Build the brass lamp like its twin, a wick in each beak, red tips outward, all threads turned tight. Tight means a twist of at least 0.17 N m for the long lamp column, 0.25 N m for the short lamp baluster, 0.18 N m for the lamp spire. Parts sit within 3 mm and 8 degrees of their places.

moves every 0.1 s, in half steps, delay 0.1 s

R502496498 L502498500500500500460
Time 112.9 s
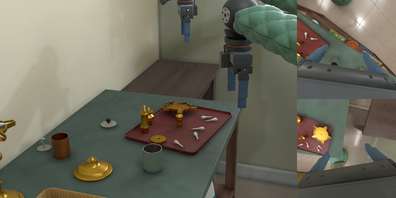C521 R533594653500600500497500600110e621556742 L554598503500600500503500400110e612559391

R502496500 L495500507500492500460
R503496506 L484504518500482500460
R502498514 L463512540500462500460
R501498520 L442522563500442500461
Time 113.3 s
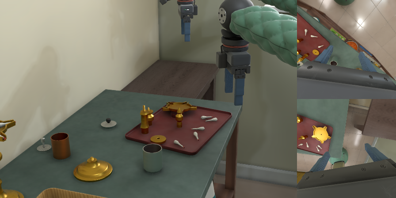C521 R533594654500600500497500600110e622557743 L551600507500600500517500401066e607559395

R500498528 L429528581500428500500e411496573
R501498534 L421530586500422502500e411490583
R502496540 L418530590500416502500
R504494542 L420530590500416502500
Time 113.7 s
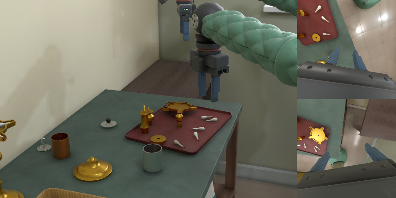C521 R533594661500600500497500600110e626558745 L534606524501600499566499425041e590557411

R502494542 L420530588500416502500
R502496542 L417530586500418502500e423504600
R500496544 L416532589500416502500e426504605
R500496544 L416530591500416502500e431506609
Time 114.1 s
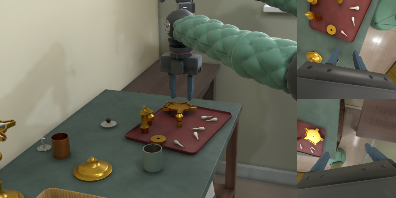C521 R533594670500600500497500600110e631561747 L517613543501600499597499474041e575557430

R502496542 L418530590500414502500e435514610
R503496538 L418530590502416502500e439516614
R503496534 L423528582500422502500
R502496528 L431524572500430502500
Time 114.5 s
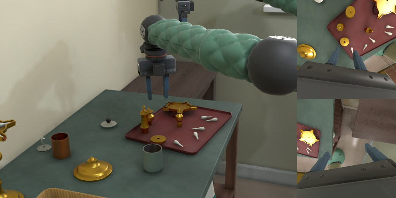C521 R532594679500600500497500600110e635562750 L500620561501600499595499532041e563558451

R501496520 L449524554501446504500
R502496512 L472524528501470504500
R503494504 L489516508500488502500
L498506500
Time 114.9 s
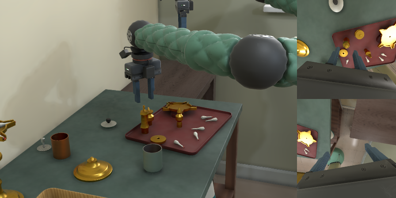C521 R532594683500600500497500600110e637563750 L492625569500600499583500556041e559560461

hold
hold
R502498500
hold
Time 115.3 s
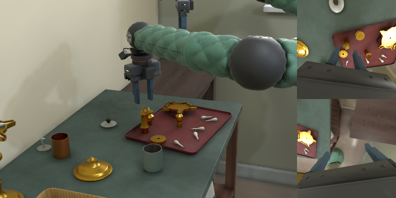C521 R532594683500600500497500600110e637563750 L492626570500600499583500556041e559561462

L504496497
R503494495 L503494495
R505492495 L503492495
hold
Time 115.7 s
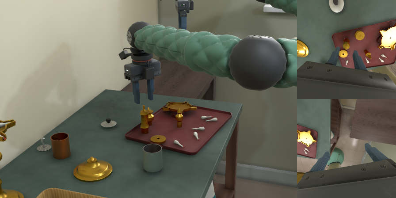C521 R533594682500600500497500600110e637563750 L492625569500600500583500556041e559560461

L504496497
hold
L502500498
L502518498
L502540500
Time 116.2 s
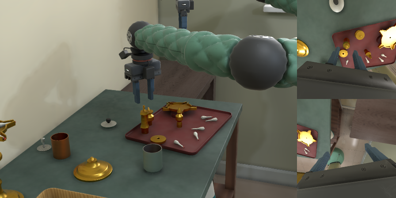C521 R533594682500600500497500600110e637563750 L493626569500600500583500556041e559561461

L502562500
L502570500
L502564498
L502548498
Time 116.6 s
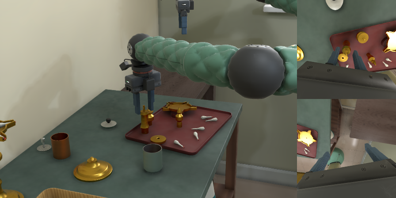C521 R533594682500600500497500600110e637563750 L492639569500600499583500556041e558568462

L502524498
hold
hold
L502496498502500500460
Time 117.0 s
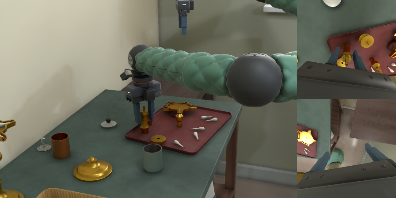C521 R533593682500600500497500600110e637563750 L492644569500600499583500556041e558570462

L502498498
hold
hold
hold
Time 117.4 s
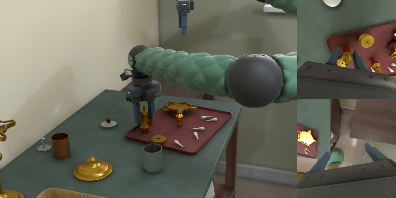C521 R533594682500600500497500600110e637563750 L492644569500600500583500556041e558571461

hold
hold
R502496498
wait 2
L502482498
L502468498
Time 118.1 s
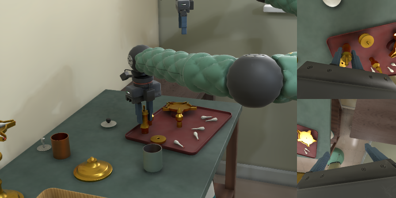C521 R533594682500600500497500600110e637563750 L492643569500600500583500556028e558570461

L502446500e499476510
L504432499
L504436497
L504458497
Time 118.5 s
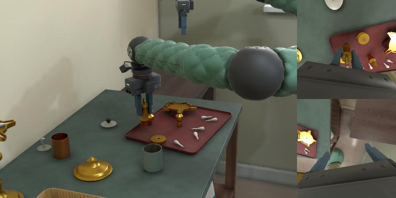C521 R533594682500600500497500600110e637563750 L493633569500600500583500556028e559564461

L500478498
hold
hold
hold
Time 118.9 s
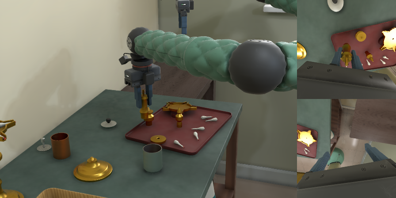C521 R532594682500600500497500600110e637563750 L492630569500600500583500556028e559563461

L503478495500496502500
L499464492500488502500
L491464479500468500500
L481476464500446498500
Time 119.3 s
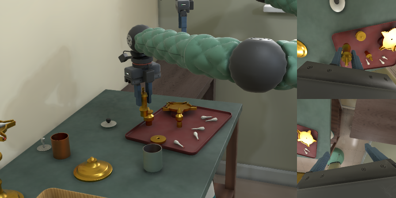C521 R533593682500600500497500600110e637563750 L492626569500600500579500561028e560560460

L471486450500424500500
L466494442500412500500
L467500440500410500500
L468500442500410502500e501498496
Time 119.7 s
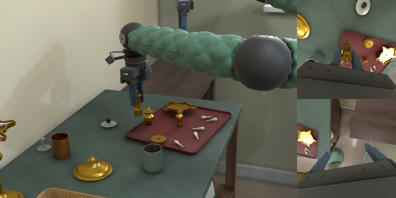C521 R532594682500600500497500600110e637563750 L485625558500600500536500593028e561560455

L468500442498408502500
L466498442500406500500
L468498442500408500500
L465500440500408500500
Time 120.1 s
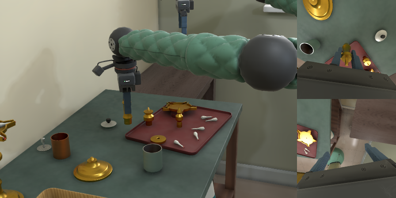C521 R533593683500600500497500600110e637563750 L478625547500600500471500596028e563558452

L465500440500408502500
L465500440500406502500
L468498442500408500500e497502507
L468500444500408500500e493504511
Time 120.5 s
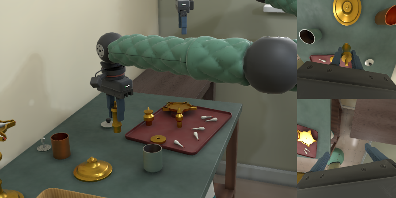C521 R533594682500600500497500600110e637563750 L471626535499600500418500557028e565558449

L468498442500406500500e493504511
L468500442500408502500
L465500440500408502500
L467500440500408500500
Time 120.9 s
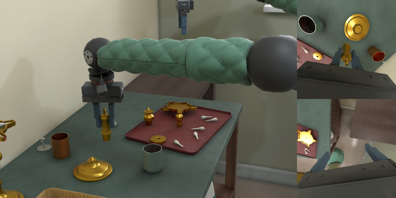C521 R533594682500600500497500600110e637563750 L462627522499600500401499486028e565557447

L470500446500414500500
L473500451500424502500
L483508466500448502500
L491512479500470500500
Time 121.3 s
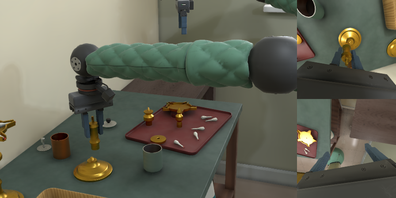C521 R533594682500600500497500600110e637563750 L456628513499600499420499440028e566558446

L499510492500488500500
hold
hold
hold
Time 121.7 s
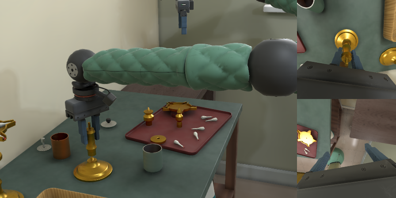C521 R533594682500600500497500600110e637563750 L456631511499600499425499434028e565558446

hold
hold
L500500500
L500504500
L500506500
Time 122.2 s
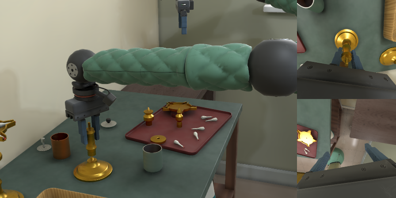C521 R533594682500600500497500600110e637563750 L455631512499600499425499434028e565559447

L502506498
L504506497
L504506497
L502506498
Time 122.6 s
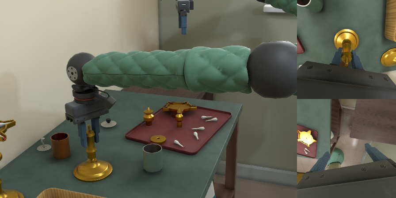C521 R533594682500600500497500600110e637563750 L455633512499600499425499434028e565560447

L502508500
L504508499
L504496499
hold
hold
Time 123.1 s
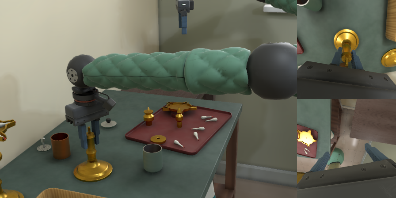C521 R533594682500600500497500600110e637563750 L455634512499600499425499434028e565561447

hold
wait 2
L504496499500546500500
L504496499500592500500
L504496499500614500500
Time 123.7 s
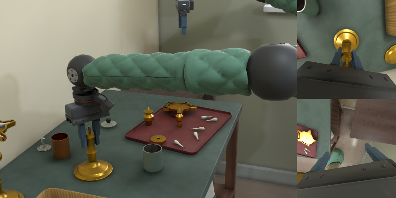C521 R533594682500600500497500600110e637563750 L455634512499600500408499460028e565562447

L504496497500616500500
L504496497500616500500
L504498497500618500500
L504498497500616502500e490518516
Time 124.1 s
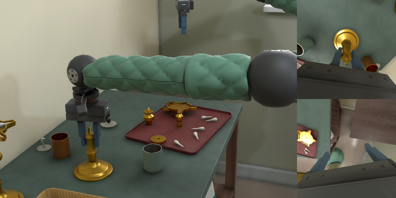C521 R533594683500600500497500600110e637563750 L456634512499600500408499540028e565564446

L504498497500618502500
L504498497500618502500
L504498497500616502500
L504498497500616502500
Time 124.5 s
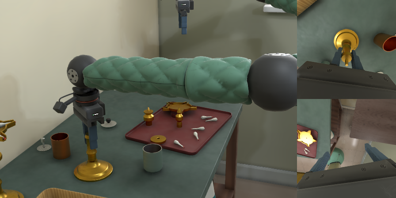C521 R533594683500600500497500600110e637563750 L456634512500600500470499595028e565566445

L504498497500614502500
L504498497500618500500e491514520
L502498498500616500500
L502498498500616500500
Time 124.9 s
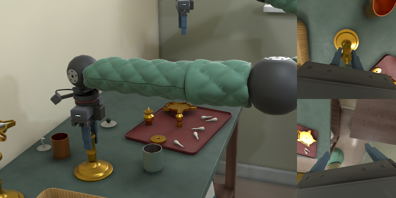C521 R533594682500600500497500600110e637563750 L456634511500600500550500587028e565567445

L501498496500614500500
L501498496500614500500
L501498496500618500500
L502498498500616500500
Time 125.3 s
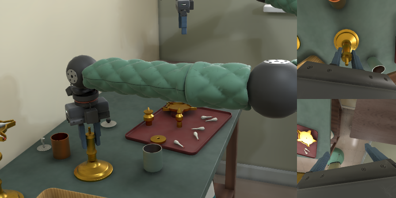C521 R533594683500600500497500600110e637563750 L456635511501600500597499523028e565570445

L502498498500618500500e487512524
L502498498500618500500
L500498498500618500500
L500498498500618500500
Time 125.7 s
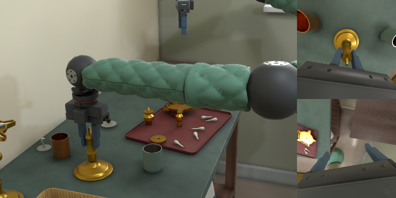C521 R533594683500600500497500600110e637563750 L455635511501600499582499443028e564570445

L502498500500616500500
L502498500500618500500
L502498500500620500500e489510522
L502498500500616500500
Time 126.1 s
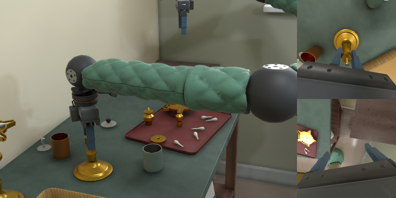C521 R533594682500600500497500600110e637563750 L455635511500600499513499401028e564572445

L502498500500608500500
L502498500500570500500
hold
hold
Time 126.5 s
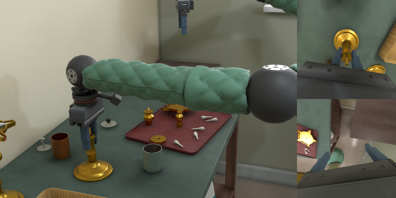C521 R533594682500600500497500600110e637563750 L455635511500600499462499408028e564572445

L502498500500500500500
L504496497
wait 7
L504496497500498500510
L504498499500488500507
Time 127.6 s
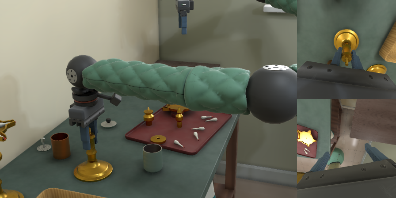C521 R533594682500600500497500600110e637563750 L455635511500600499462499408030e565572445

L502498500500472500500
L502498500500438500500
L502498498500406502500
L502498498500388502500
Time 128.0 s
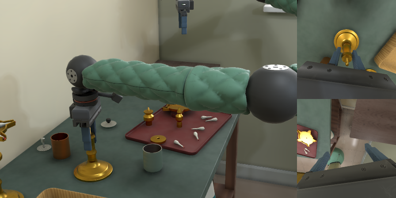C521 R533594682500600500497500600110e637563750 L455635511500600499501499400035e564572445

L502496498500382502500
L502496498502382500500
L504496497502384500500e489500522
L504498497500382500500
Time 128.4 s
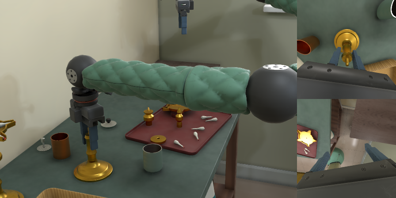C521 R533594682500600500497500600110e637563750 L455635511500600500575499434035e564571445

L502496500500384502500
L504498499500384502500
L504496497500382502500
L504496497500380500500
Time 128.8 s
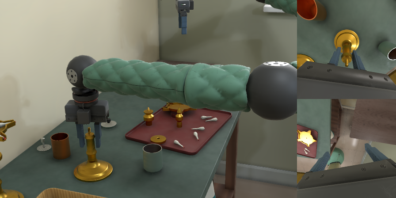C521 R533594682500600500497500600110e637563750 L455635511500600499599500511035e565570445

L502496498502382500500
L502498500502386502500
L502498500500384502500e491502520
L504496497500382500500
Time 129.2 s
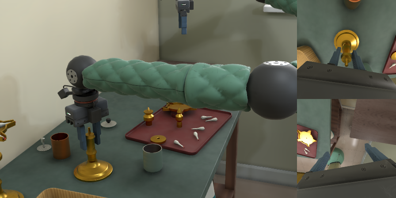C521 R533593682500600500497500600110e637563750 L455635512500600500550500587035e565569445

L504496497500382500500
L504498497500384500500
L502498500500384500500e489500524
L502496498500382500500
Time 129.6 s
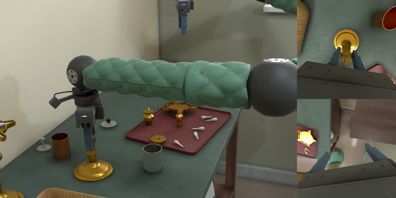C521 R533594682500600500497500600110e637563750 L455635511500600500479500598035e565568446

L502496498500384500500
L504498497500386500500
L504498497500386502500
L504498497500382502500e491498520
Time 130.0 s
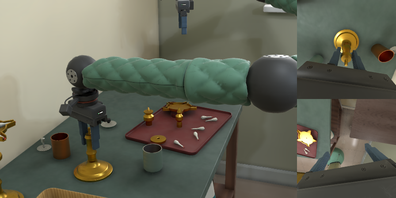C521 R533594682500600500497500600110e637563750 L456635511500600500414500552035e565566446

L502496498502380500500
L502494500502384500500
L504496497500386500500
L504498497500398500500
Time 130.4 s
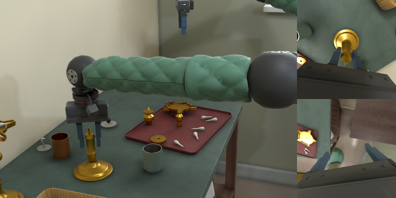C521 R533594682500600500497500600110e637563750 L456635511500600500404500471035e565564446

L502498498500414500465
L502498498500448500500
L502496500500478500500
L504496499502494500500
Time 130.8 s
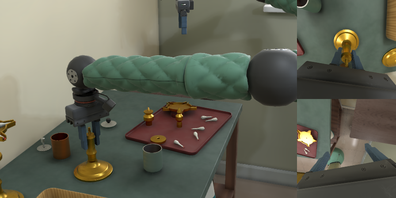C521 R533594682500600500497500600110e637563750 L455635511500600500425500434029e565563446

hold
hold
hold
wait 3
L502498498500546500500
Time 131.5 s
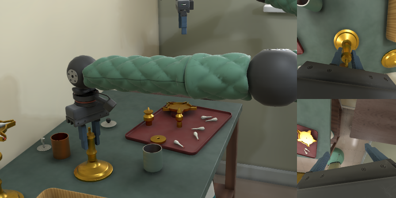C521 R533594682500600500497500600110e637563750 L456635511500600500425500434028e565563446

L502498498500592500500
L502498498500616500500e489520520
L502498498500618500500
L502498498500618500500
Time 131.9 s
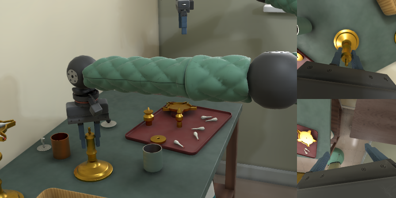C521 R533594683500600500497500600110e637563750 L456635511500600500400500499028e565565446

L502498498500620500500
L502498498500616500500
L502498500500618500500e489514522
L502498500500618500500
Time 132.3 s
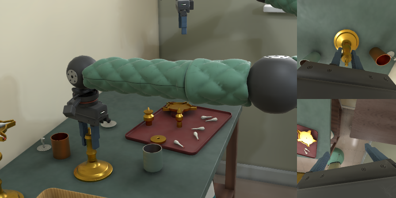C521 R533594682500600500497500600110e637563750 L456635511500600500441500581028e565567446

L504498499500616500500
L504498499500616500500
L504498497500618500500
L502498500500616502500
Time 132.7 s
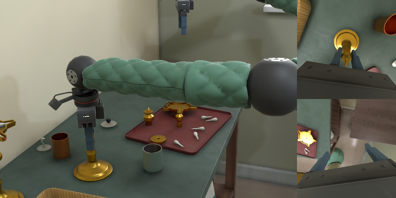C521 R533594682500600500497500600110e637563750 L456635511500600500510500600028e565569445

L502498500500616502500
L502498500500614500500e493512519
L502498498500616500500
L504500499500620500500
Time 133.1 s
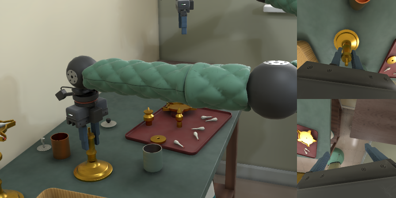C521 R533594682500600500497500600110e637563750 L455635511500600500586500551028e565570445

L504500499500618500500
L504500499500616500500
L502500498500618502500
L502500498500618502500
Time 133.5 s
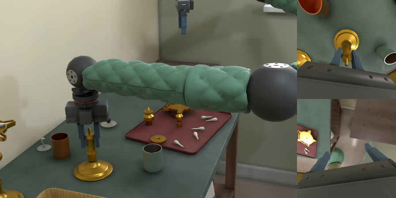C521 R533594682500600500497500600110e637563750 L455635511500600500595500470028e565571445

L504500497500616502500e490508518
L504500499500616502500
L502500500500618502500
L502500498500618500500
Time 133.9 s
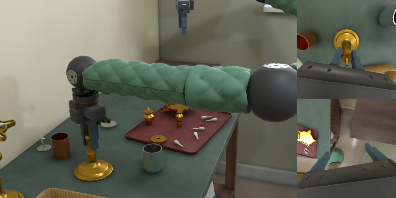C521 R533594683500600500497500600110e637563750 L456635511500600500552500414028e565572445

L502500498500616500500
L504500497500616500500
L504500497500610500500
L504498497500570500500
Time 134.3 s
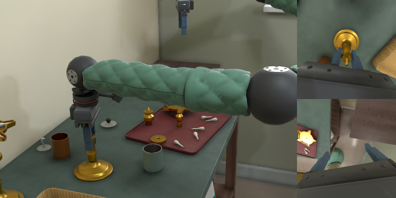C521 R533594682500600500497500600110e637563750 L456635512500600500473500404028e565573445

hold
hold
L502498498500500500500
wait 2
L502498498500488500510
